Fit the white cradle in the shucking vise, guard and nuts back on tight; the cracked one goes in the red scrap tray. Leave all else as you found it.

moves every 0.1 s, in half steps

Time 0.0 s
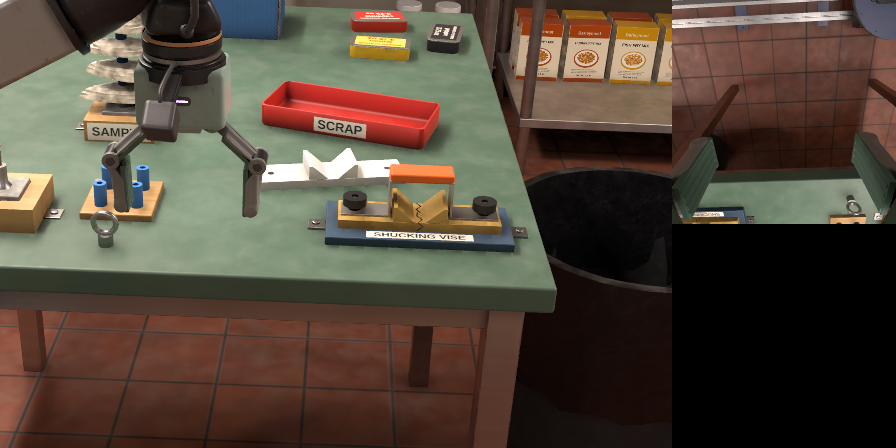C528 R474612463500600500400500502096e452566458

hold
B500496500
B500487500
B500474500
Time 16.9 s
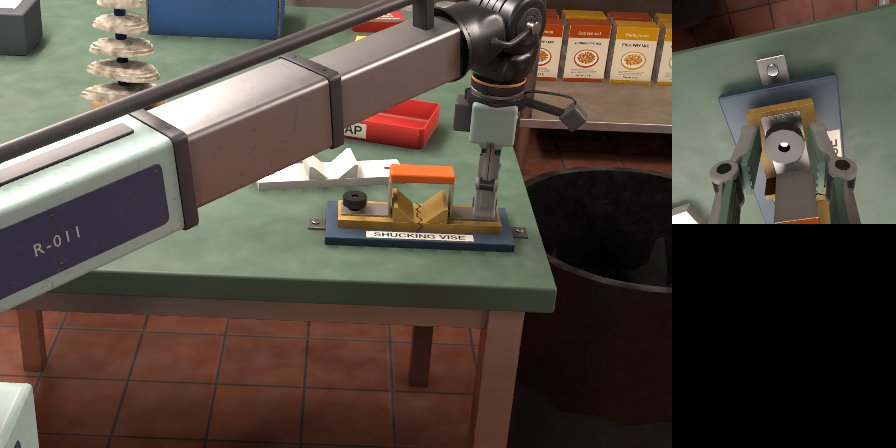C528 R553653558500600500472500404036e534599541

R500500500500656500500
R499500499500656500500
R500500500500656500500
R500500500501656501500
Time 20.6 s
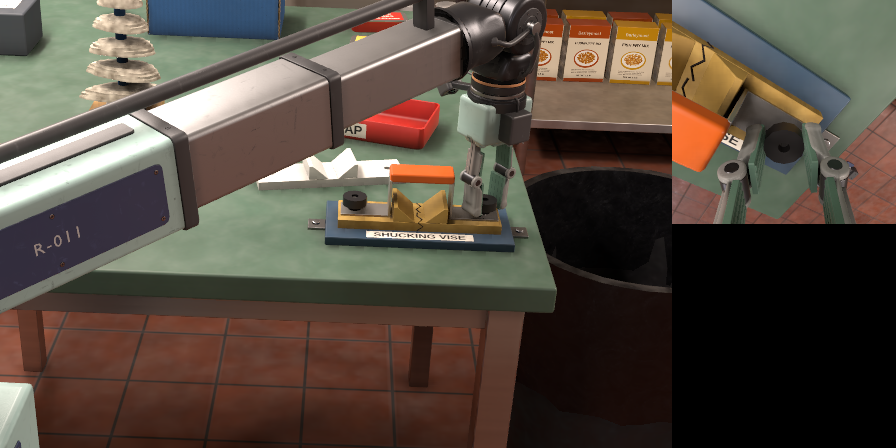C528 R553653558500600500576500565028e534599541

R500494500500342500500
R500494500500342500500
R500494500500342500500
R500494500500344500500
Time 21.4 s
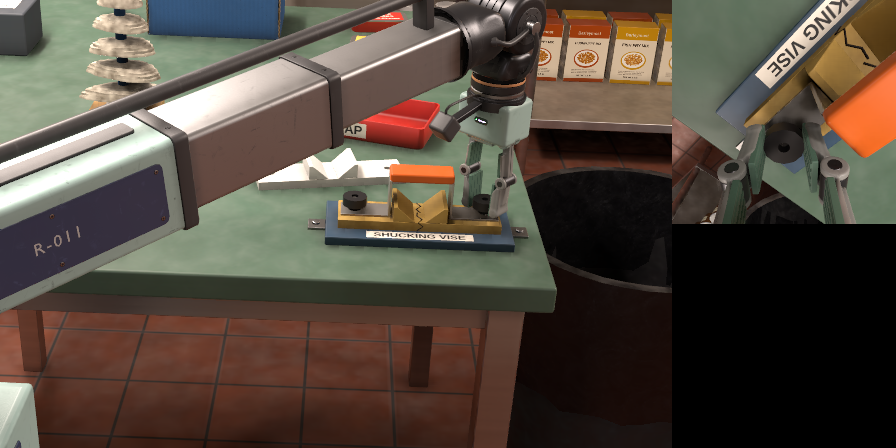C528 R553653558500600500420500560028e534599541

R500494500500342500500
R500494500500344500500
R500494500500344500500
R500494500500344500500
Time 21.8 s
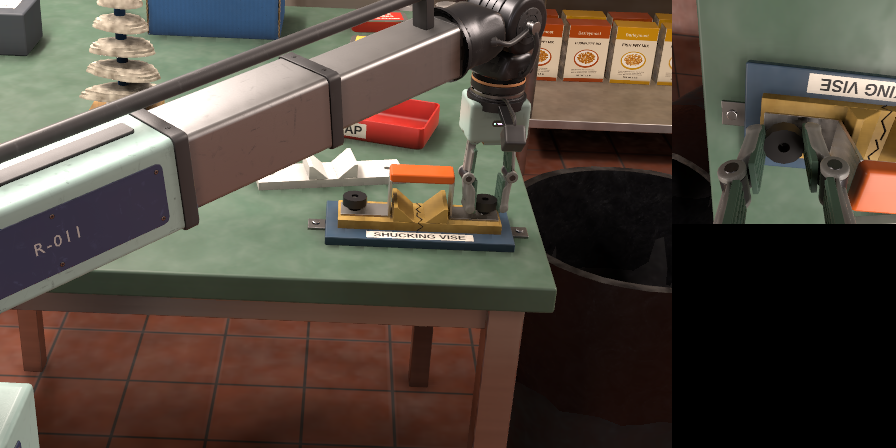C528 R553653558500600500403500475028e534599541

R500494500500342500500
R500494500500342500500
R500494500500344500500
R500494500500344500500
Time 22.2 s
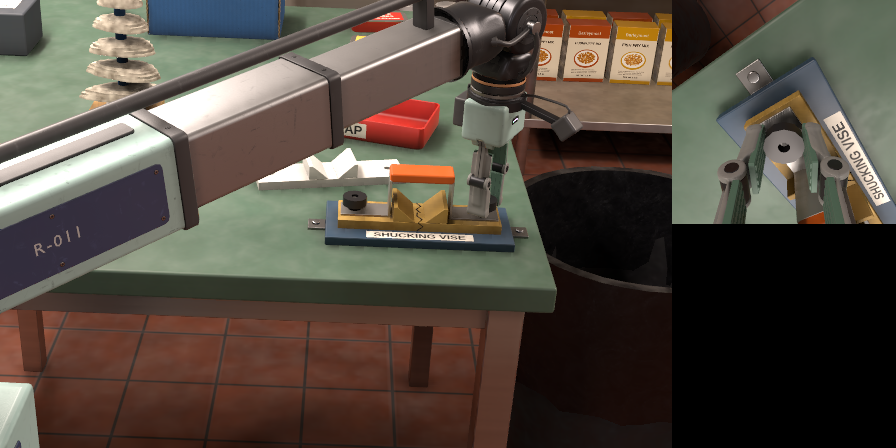C528 R553653558500600500459500409028e534599541

R500494500500344500500
R500494500500350500500
R500494500500392500500
R500494500500440500500
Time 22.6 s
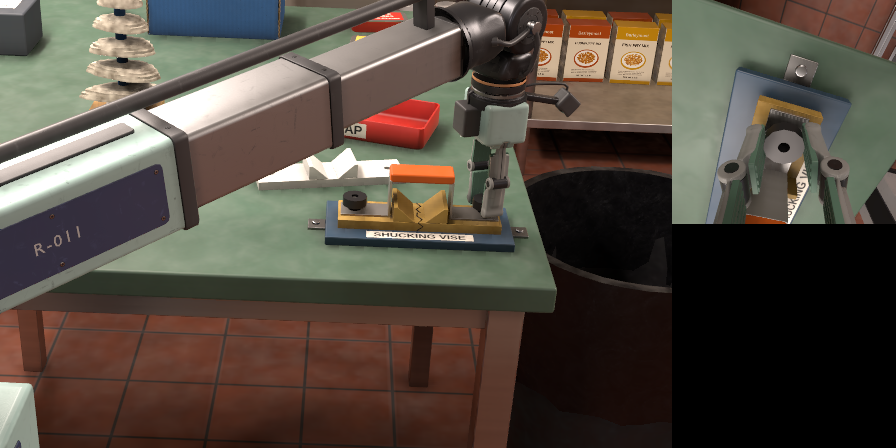C528 R553653558500600500539500408028e534599541

hold
hold
hold
hold
R500496500500502500510
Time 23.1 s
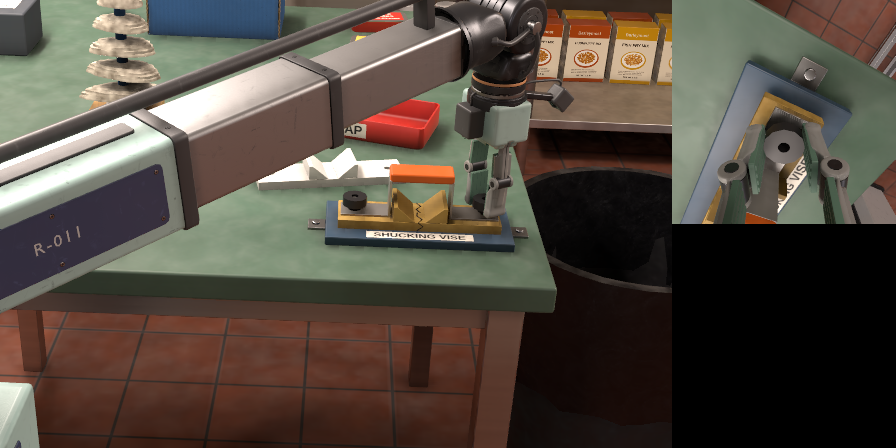C528 R553653558500600500548500412028e535599541

R500498500500514500508
R500498500500556500500
R500498500500602500500
R500502500500636500500
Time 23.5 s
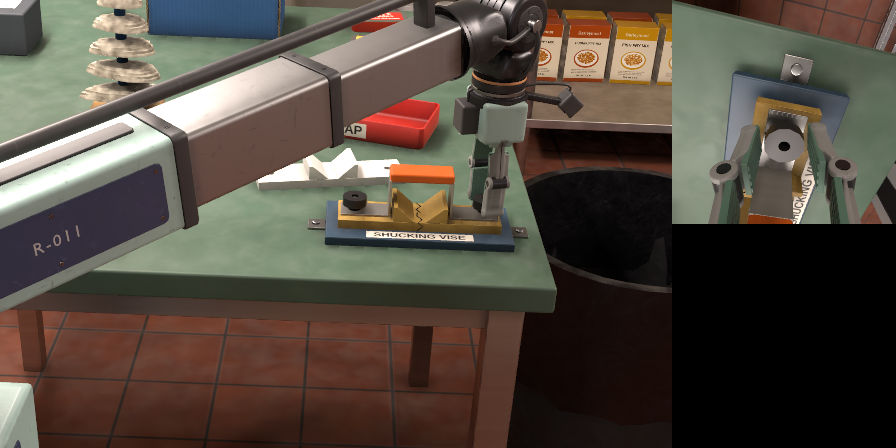C528 R553653558500600500515500401036e535599541

R500504500500650500500
R499502499500654500500
R499502499500656500500
R500500500500656500500
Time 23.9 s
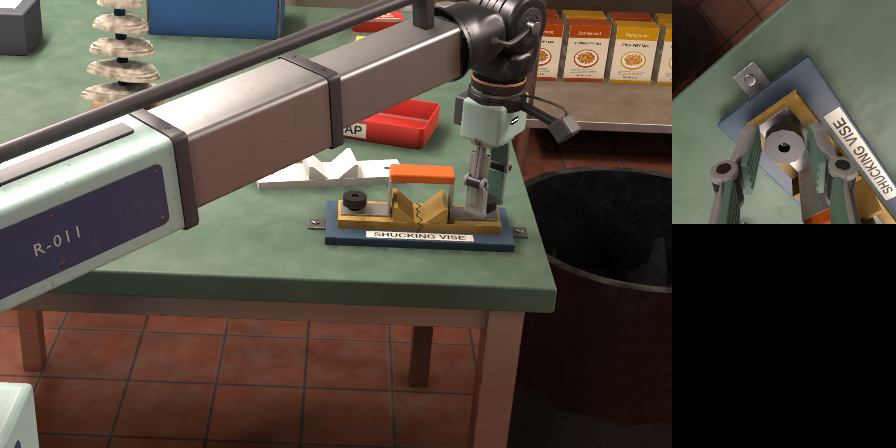C528 R553653558500600500433500425036e534599541

R500500500500656500500
R500500500500656500500
R500500500500656500500
R500500500501658501500
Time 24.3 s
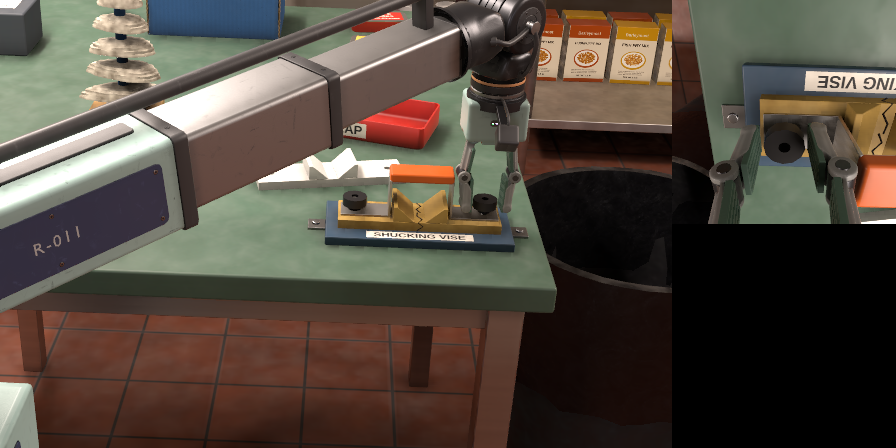C528 R553653558501600500400501505036e534599541

R500500500501658501500
R500500500501658501500
R500500500500656500500
R500500500499656501500
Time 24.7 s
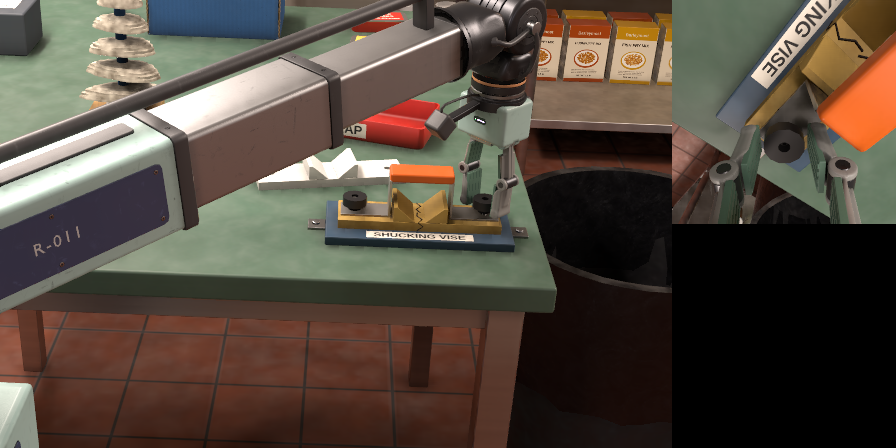C528 R553653558500600500441500581036e534599541

R500500500500656500500
R500500500500656500500
R500500500500656500500
R500498500500656500500
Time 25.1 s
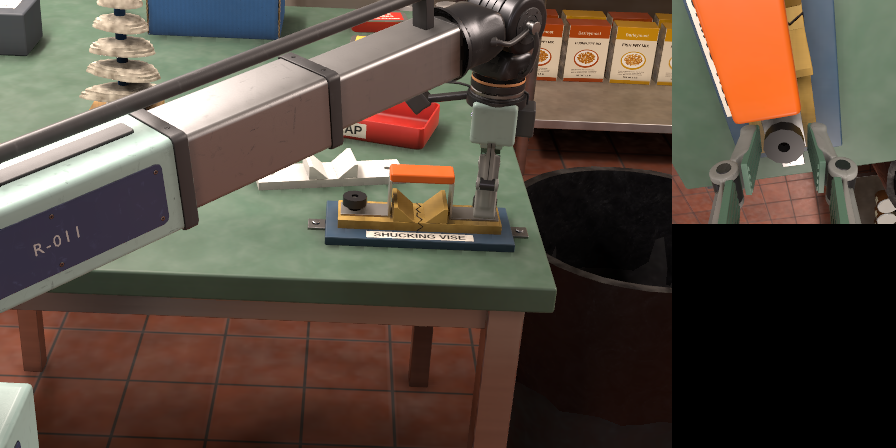C528 R553653558500600500526500597036e534599541

R500500500500658500500
R500500500500658500500
R500500500500658500500
R500500500500656500500
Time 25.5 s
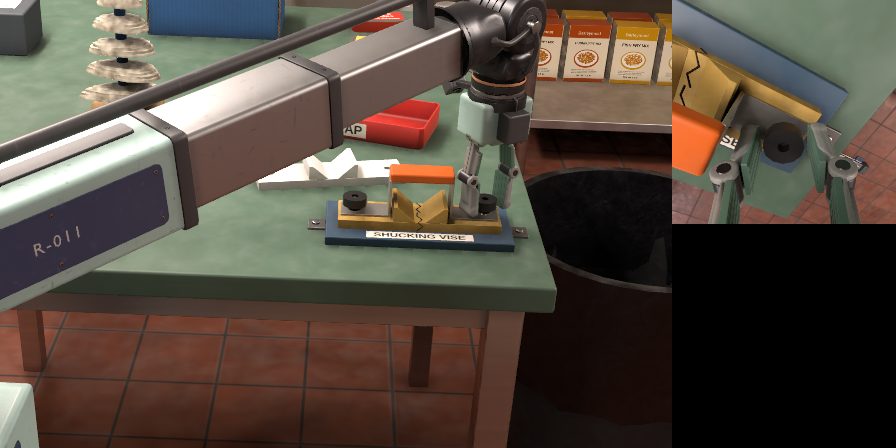C528 R553653558500600500592500540036e535599541

R500500500500656500500
R500500500500656500500
R500500500500648500500
R500500500500608500500
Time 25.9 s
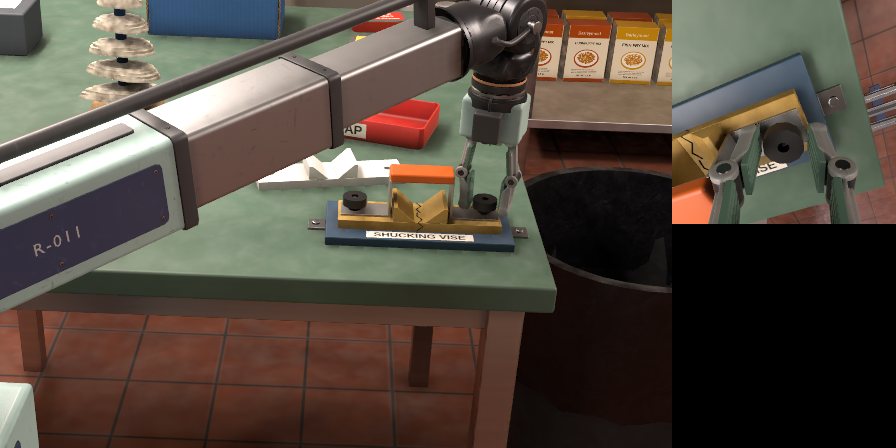C528 R553653558500600500590500456036e535599541

hold
hold
hold
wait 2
R500500500500498500464
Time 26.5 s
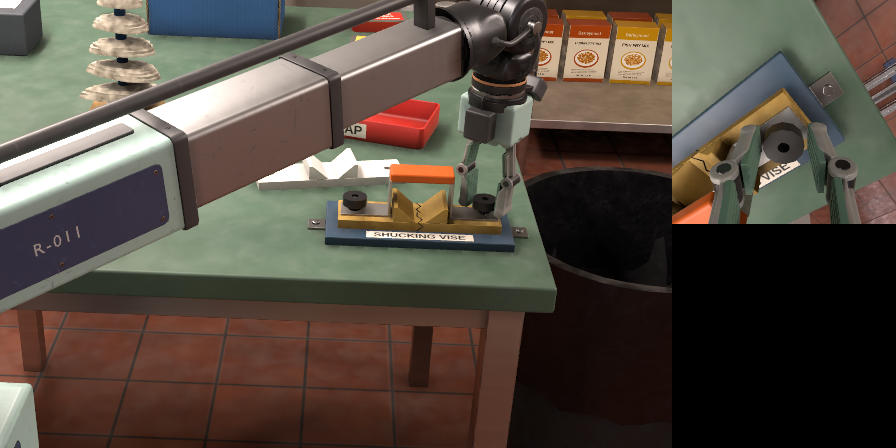C528 R553653558500600500581500442036e535599541

R499498501500488500500
R499496501500446500500
R500494500501398499500
R500494500501364499500
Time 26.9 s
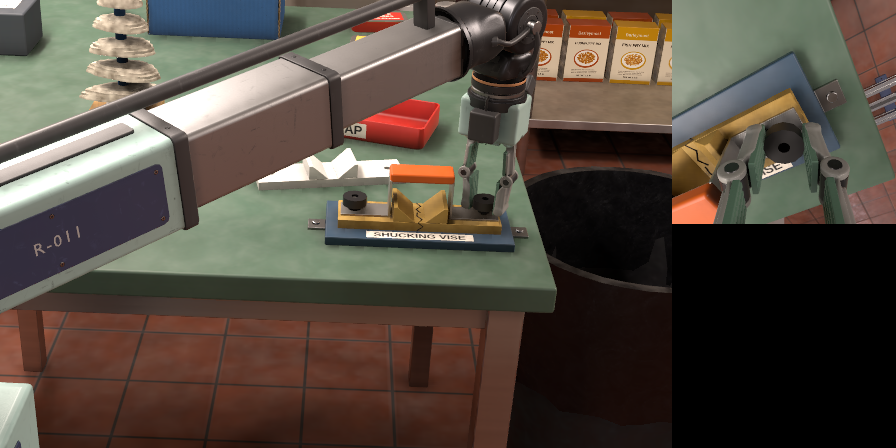C528 R553653558500600500593500463028e534599541

R500494500500350500500
R500494500500346500500
R500494500500344500500
R500494500500342500500
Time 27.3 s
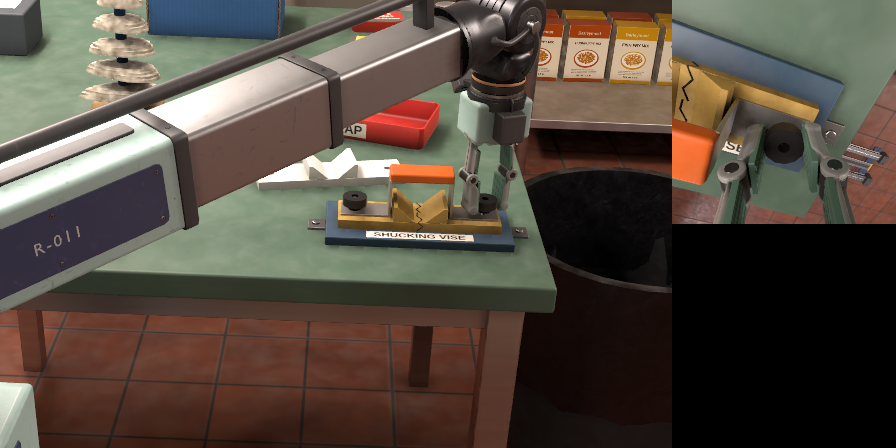C528 R553653558500600500588500547028e534599541

R500494500500342500500
R500494500500342500500
R500494500500344500500
R500494500500344500500
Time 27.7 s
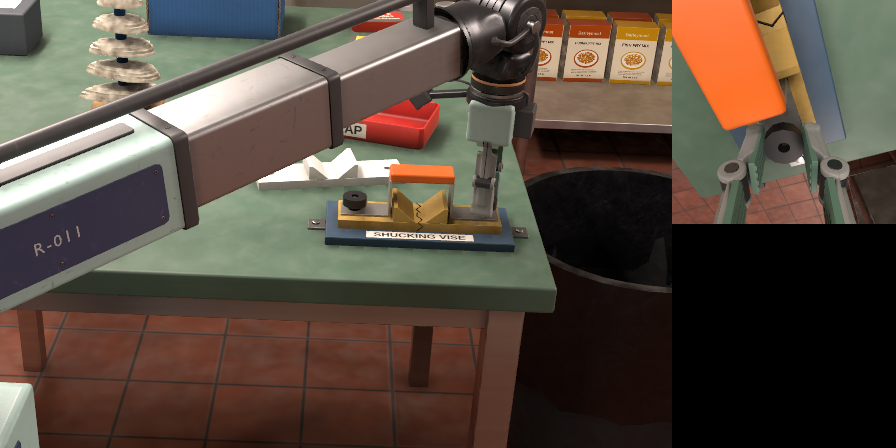C528 R553653558500600500518500598028e534599541

R500494500500344500500
R500494500500342500500
R500494500500342500500
R500494500500342500500
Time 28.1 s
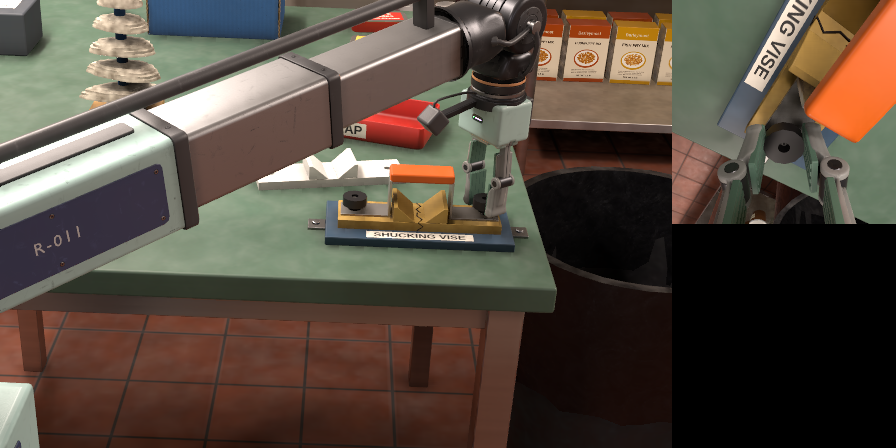C528 R553653558500600500435500576028e534599541

R500494500500344500500
R500494500500344500500
R500494500500344500500
R500494500500342500500
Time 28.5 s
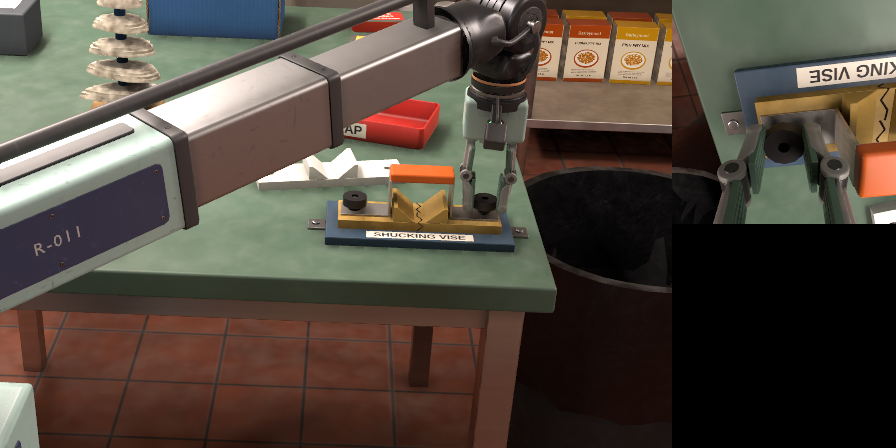C528 R553653558500600500400500497028e534599541

R500494500500342500500
R499494501500342500500
R499494501500344500500
R499494501500344500500
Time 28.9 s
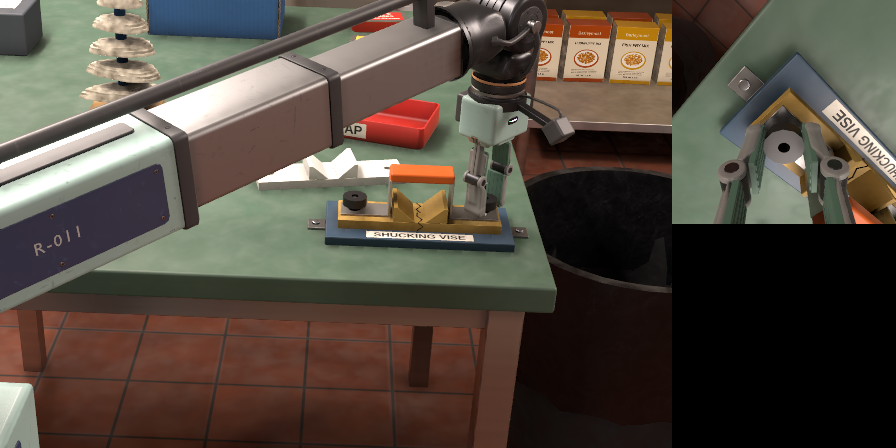C528 R553653558500600500440500420028e534599541

R500494500500344500500
R500494500500342500500
R500494500500350500500
R500494500500392500500
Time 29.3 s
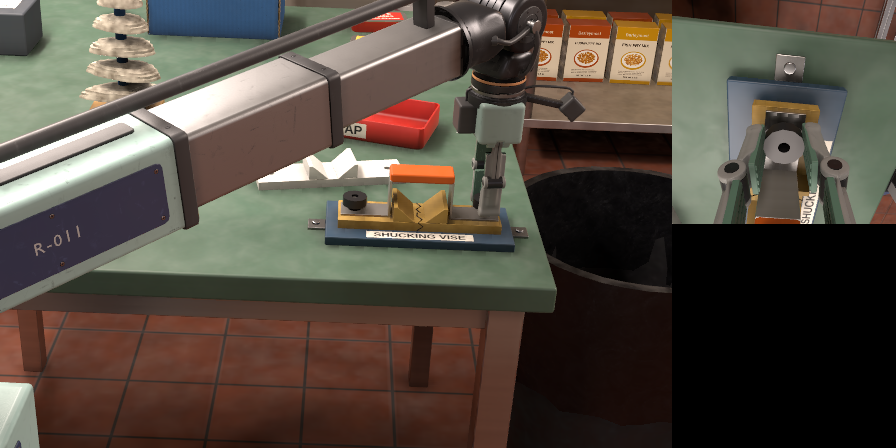C528 R553653558500600500524500403028e534599541

hold
R500494500500478500500
hold
hold
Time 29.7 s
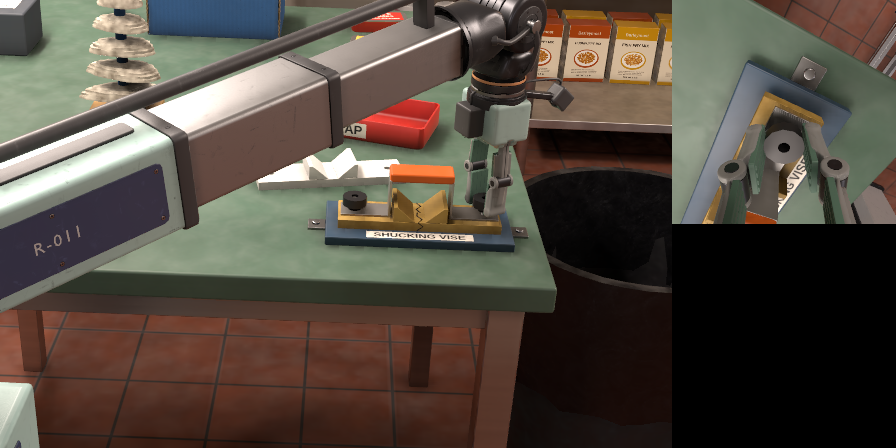C528 R553653558500600500548500412028e534599541

hold
R500496500500504500510
R500498500500514500508
R500498500500554500500
R500498500500600500500
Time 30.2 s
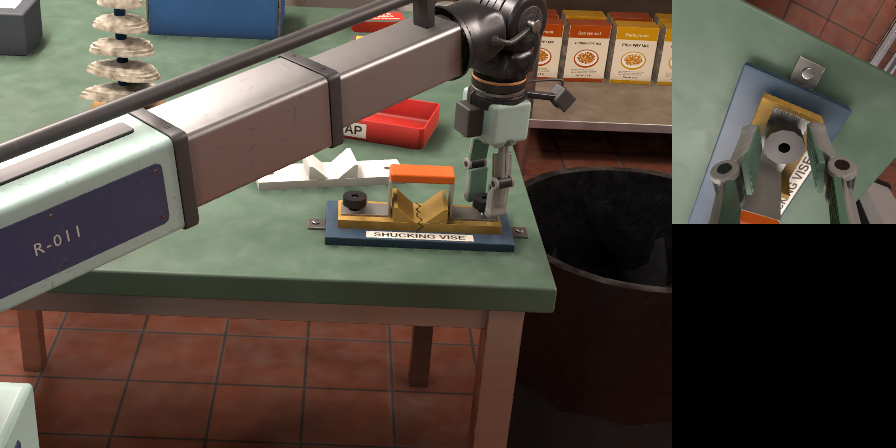C528 R553653558500600500540500408036e535599541

R499502499500634500500
R500504500500650500500
R500502500500654500500
R500500500500656500500
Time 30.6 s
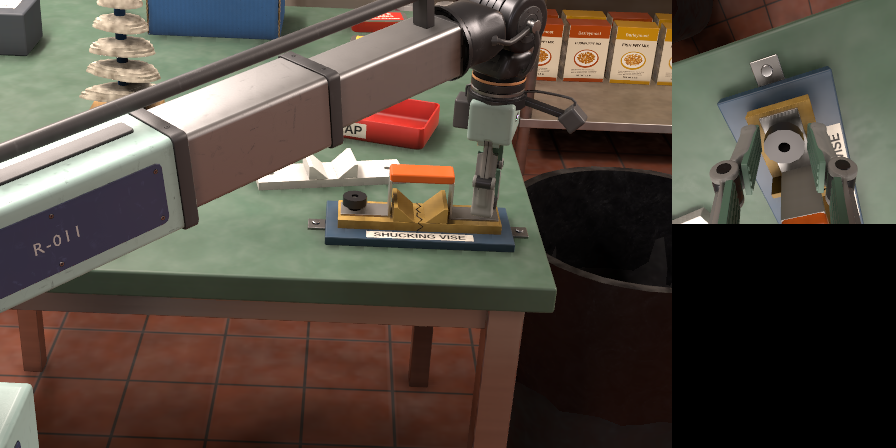C528 R553653558500600500462500407036e535599541

R499500501500656500500
R497500500500656500500
R500500500500656500500
R500500500500656500500
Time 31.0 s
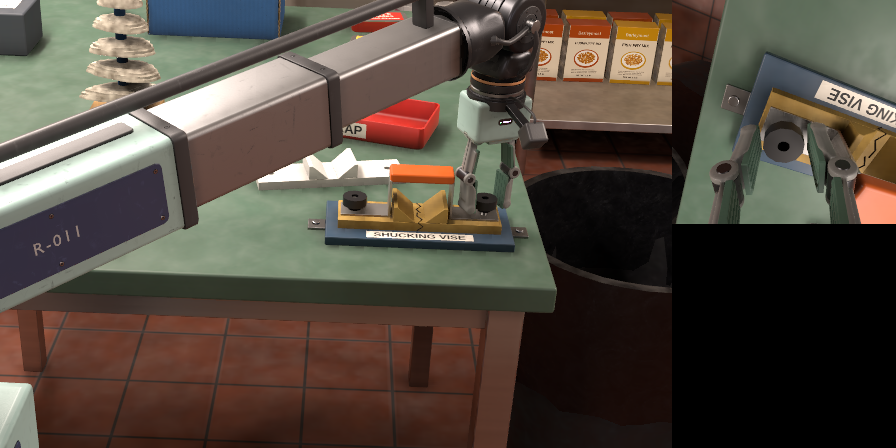C528 R553653558500600500404500471036e534599541

R500500500500656500500
R500500500500648500500
R500500500500606500500
R500500500500560500500
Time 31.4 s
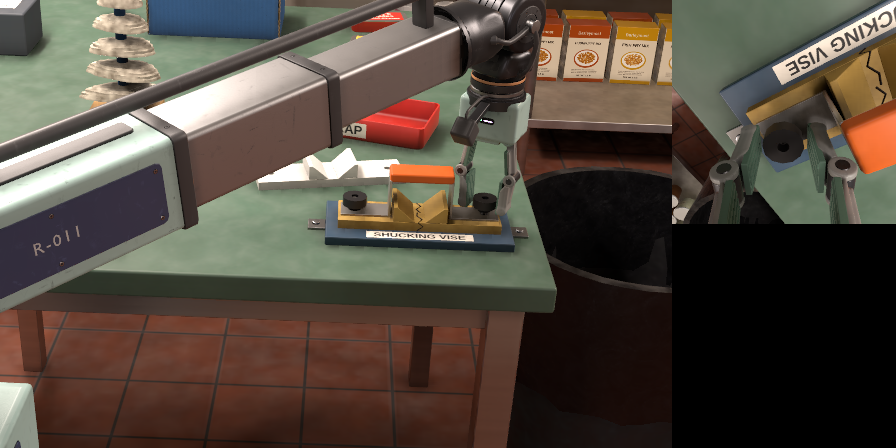C528 R553653558500600500414500550036e534599541

hold
hold
hold
hold
R500500500500496500464
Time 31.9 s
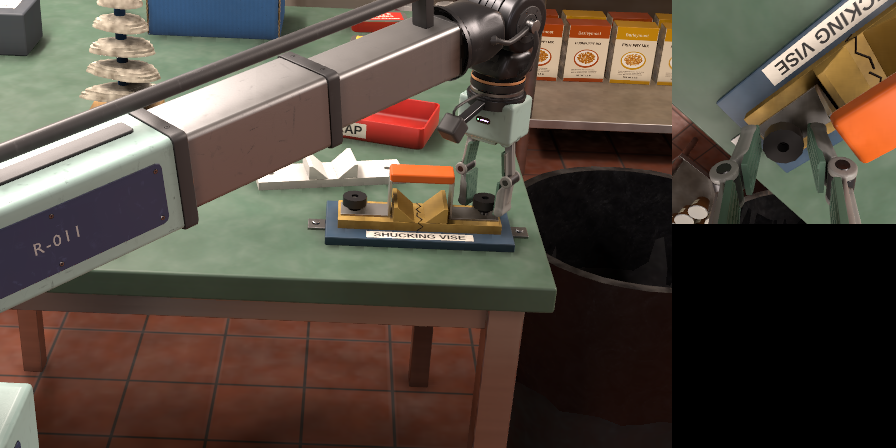C528 R553653558500600500419500559036e534599541

R500498500500486500500
R500496500500444500500
R500494500500400500500
R500496500500364500500
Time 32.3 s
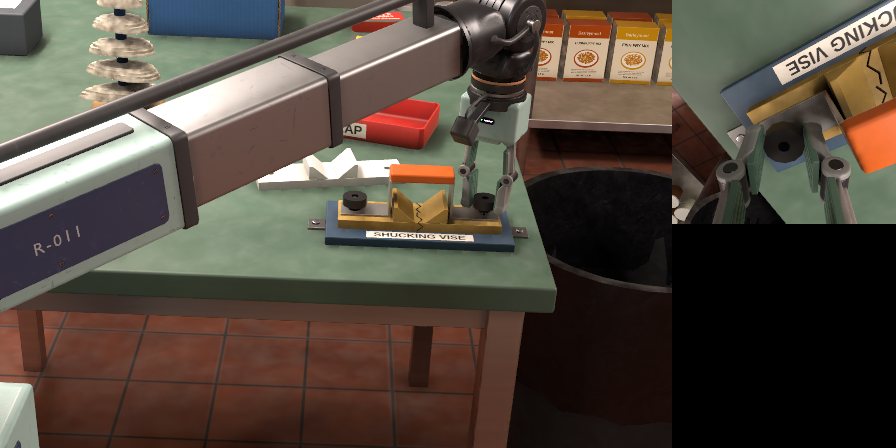C528 R553653558500600500407500537029e534599541

R500496500500350500500
R500496500500346500500
R500496500500344500500
R500496500500344500500
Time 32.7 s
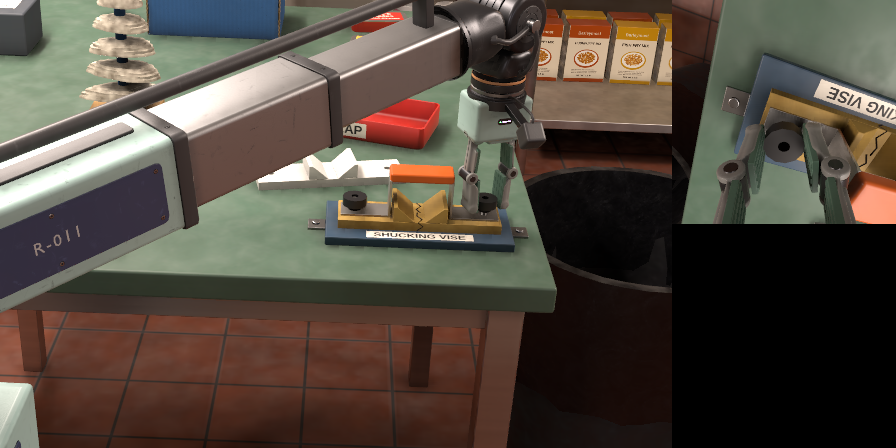C528 R553653558500600500411500454029e534599541

R500496500500344500500
R500496500500344500500
R500496500500344500500
R500496500500344500500
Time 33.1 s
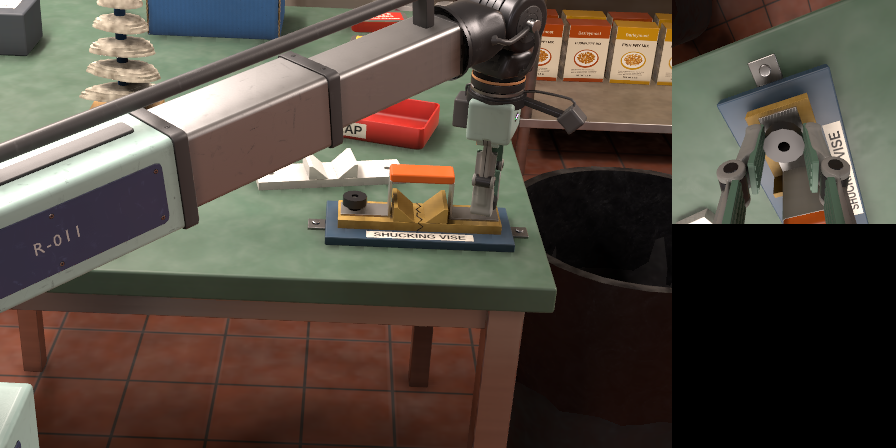C528 R553653558500600500480500402029e534599541

R500496500500352500500
R500496500500394500500
R500500500500440500500
hold
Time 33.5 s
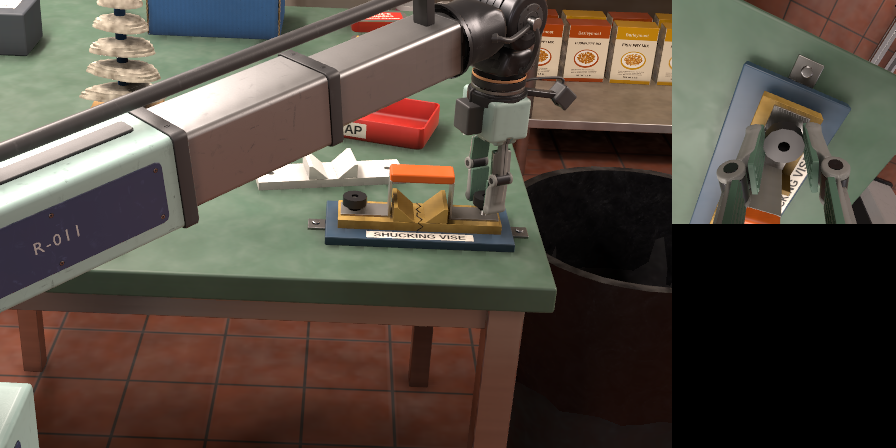C528 R553652558500600500545500411029e535598541

hold
hold
hold
R500478500500504500500
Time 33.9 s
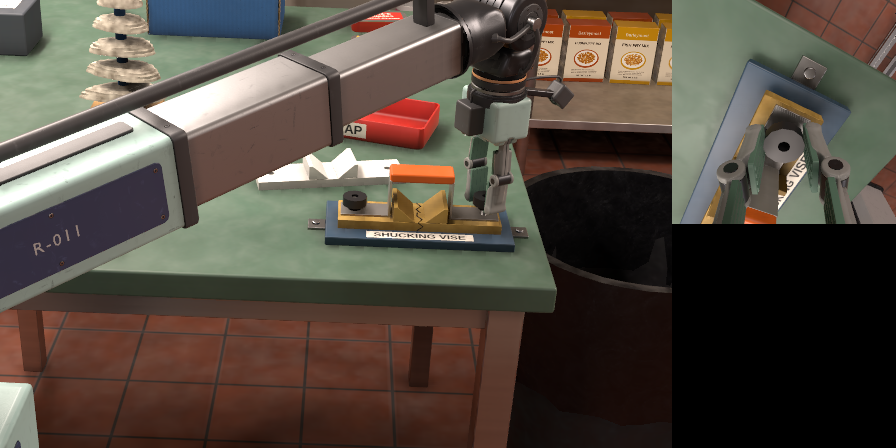C528 R553652558500600500548500412029e534598541

R500458503500516500500
R500450521500550500500
R499458541500590500500
R498474561500620500500
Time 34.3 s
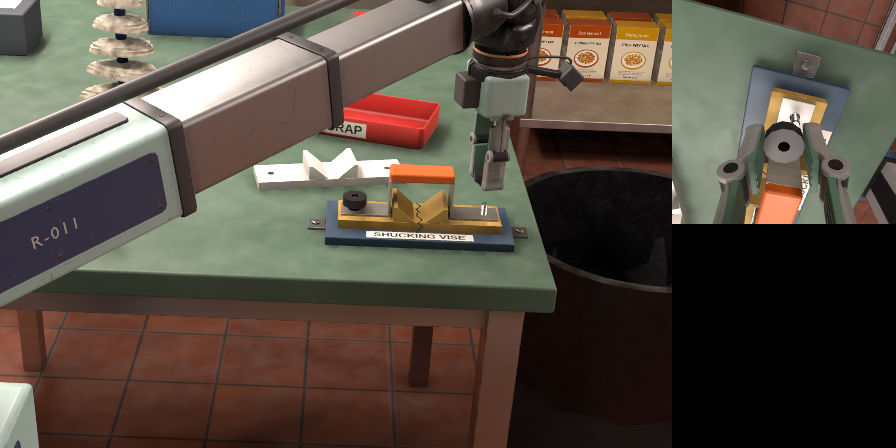C528 R553645561500600500518500402029e535592544

R497486569500636500500
R498494574500640500500
R498502574500642500500
R498512574500642500500
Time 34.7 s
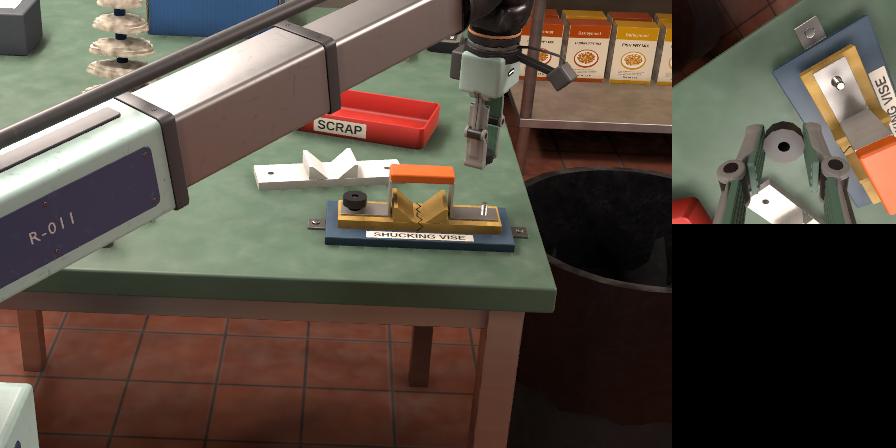C528 R553644574500600500443500418029e535591555

R497524569501644501500
R498540558501644501500
R499554547501642501500
R498562531500638500500
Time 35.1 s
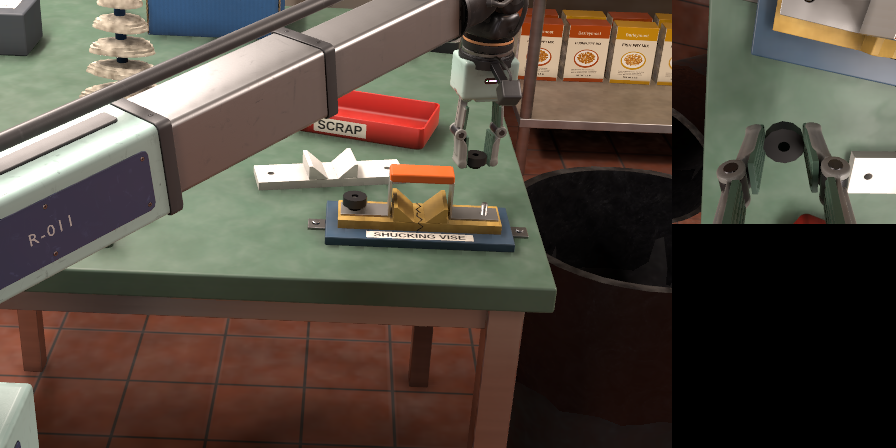C528 R552651583500600500401500486029e535595564

R500564518500630500500
R499556508500612500500
R500544503500588500500
R499528501500556500500
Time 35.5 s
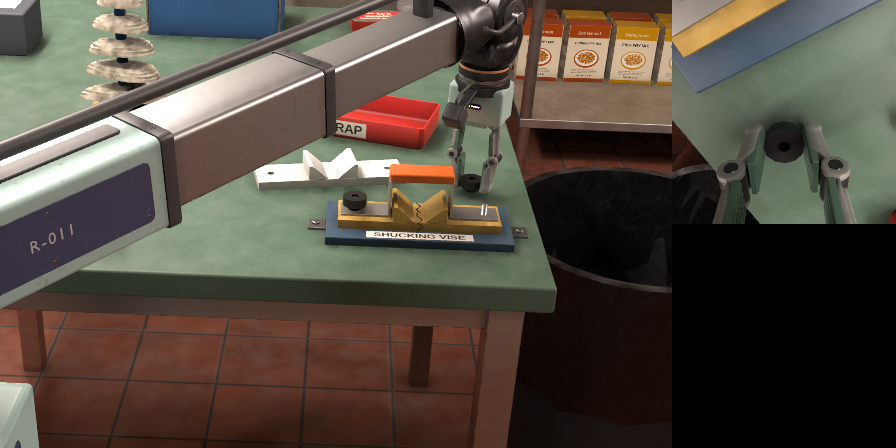C528 R552660585500600500411500545029e535604566

hold
R500504500
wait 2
R500500500500500500510
R500500500500500500507
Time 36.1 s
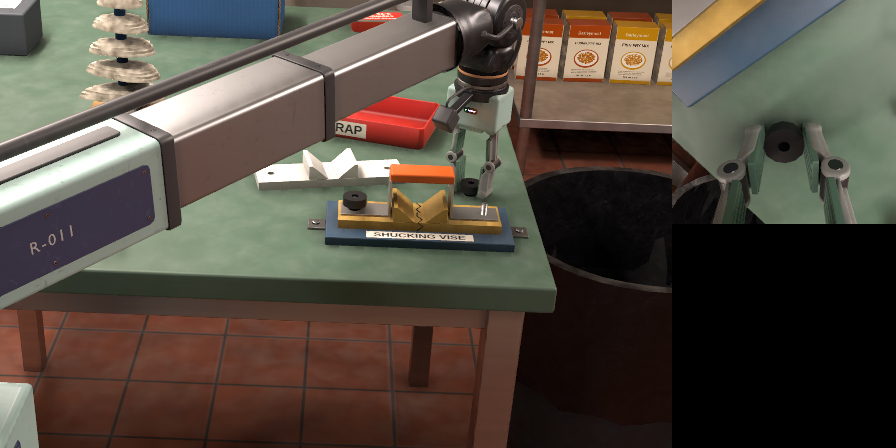C528 R552661585500600500415500552029e535605566

hold
hold
R500496500500506500500
R500476500500526500500
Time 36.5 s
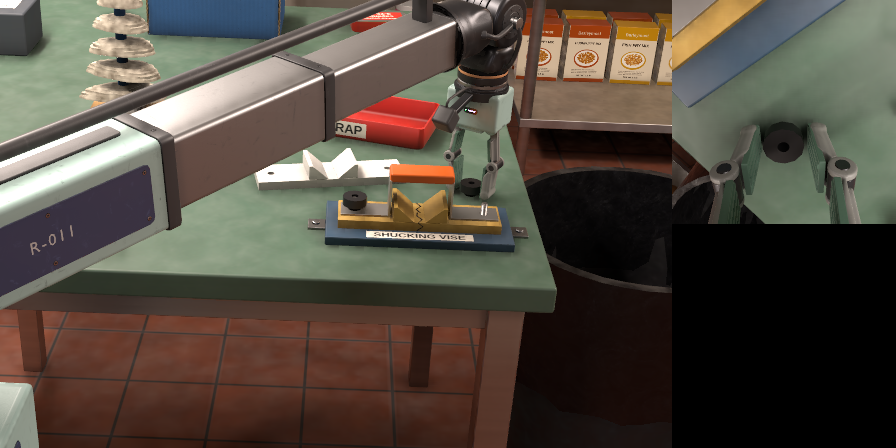C528 R552661585500600500415500553036e535605566

R500452500500554500500
R497420497500586500500
R491400492500610500500
R480392486500626500500
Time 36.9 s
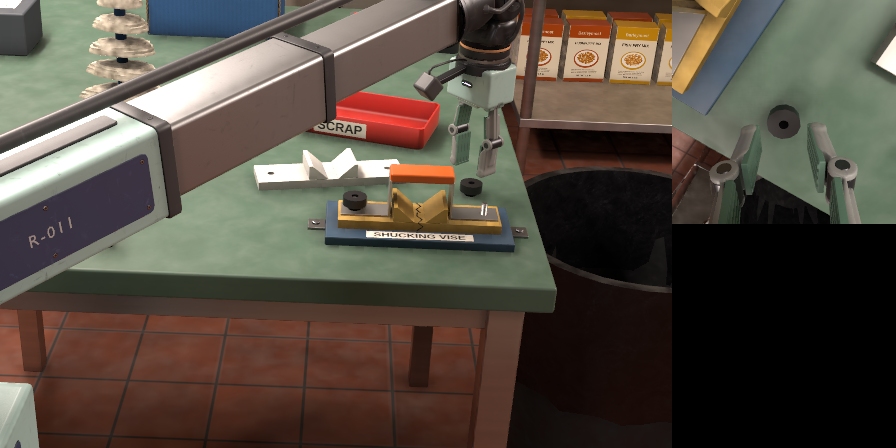C528 R552650584500600500443500582036e535596566

R465392478500632500500
R448404466500634500500
R432420453500634500500
R417446443500634500500
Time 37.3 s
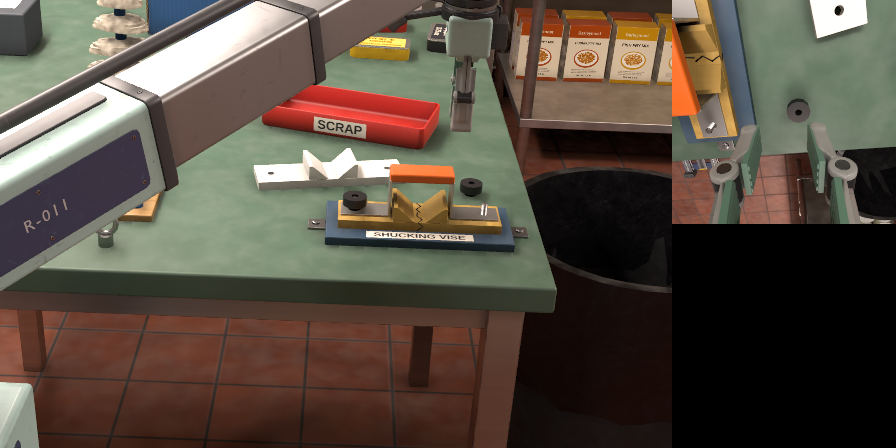C528 R545633579500600500514500599036e528581561

R407468438501634501500
R402488435501634501500
R401502433501634501500
R405520435499634501500
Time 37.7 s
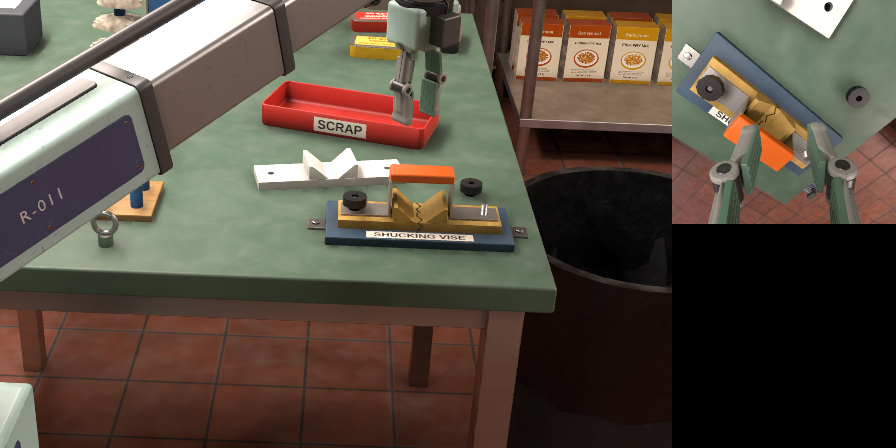C528 R529629569500600501579499561036e513578550

R409540439499636501500
R425566449499636501500
R441586461500630500500
R465594475500606500500
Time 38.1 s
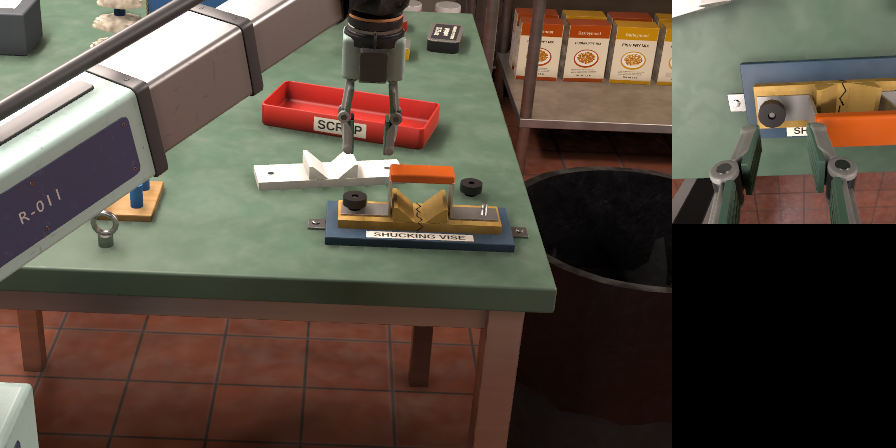C528 R515638560500600500599500489036e500587541

R481592488500578500500
R493574495500544500500
R499558499
R500534500
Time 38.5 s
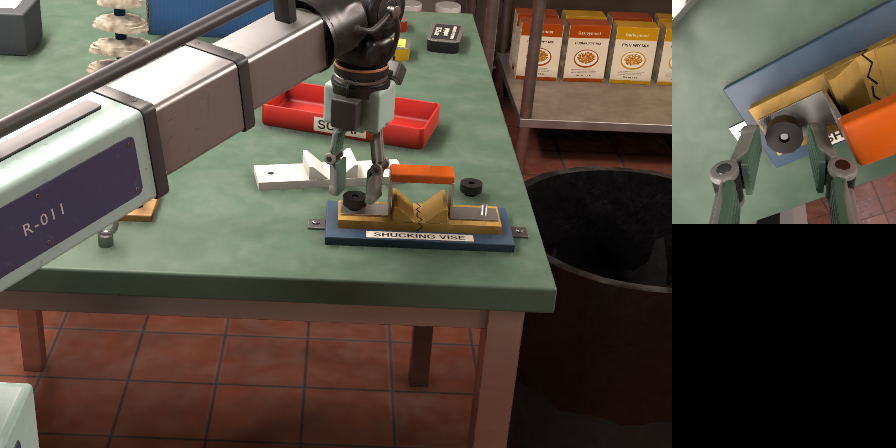C528 R513652558500600500590500456036e497598539

R500516500500502500500
hold
hold
hold
R500500500500496500464
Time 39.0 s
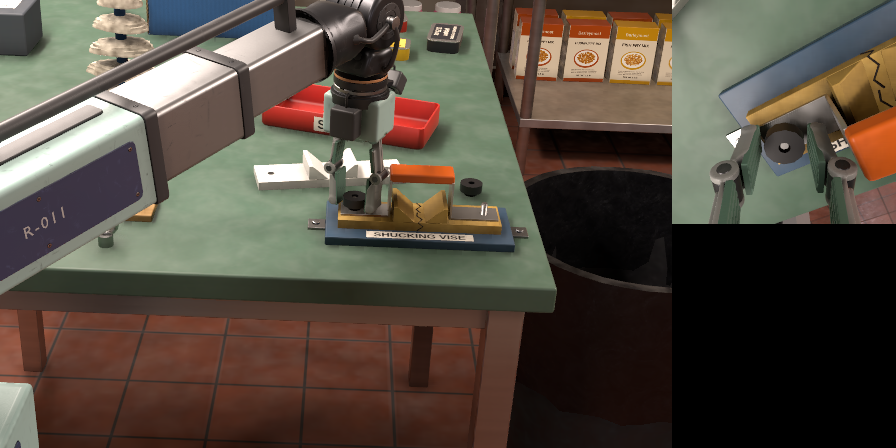C528 R513654558500600500590500456036e497600539

R500500500500486500500
R500498500500446500500
R500496500501400501500
R500496500500364500500
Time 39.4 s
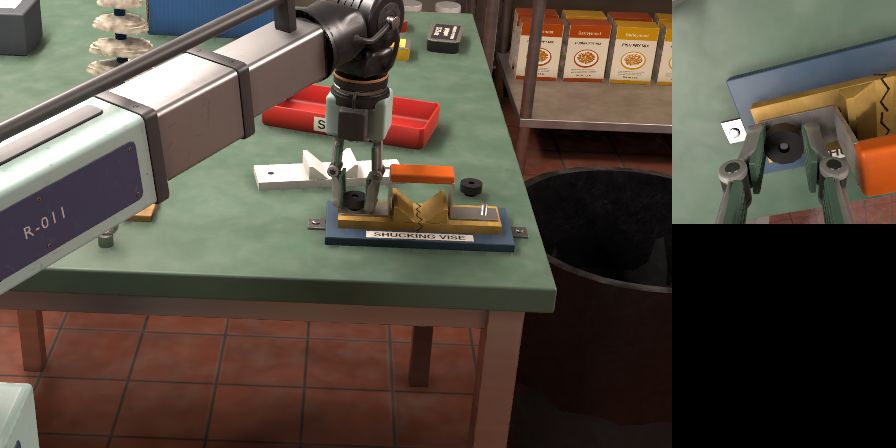C528 R513654558500600500599500488027e497600539

R500496500500348500500
R500496500500344500500
R500496500500344500500
R500496500500344500500
